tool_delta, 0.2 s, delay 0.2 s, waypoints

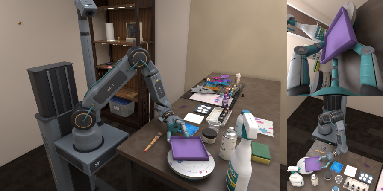R 176 502 661, 32 23 -92, -6 97 22, 58, tips 0 -37 146, 31 18 146, -32 18 147. Camera 545, -1 39 92, 100 2 0

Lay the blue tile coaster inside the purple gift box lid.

R496502491500506501503t500499500i501501500m499501500
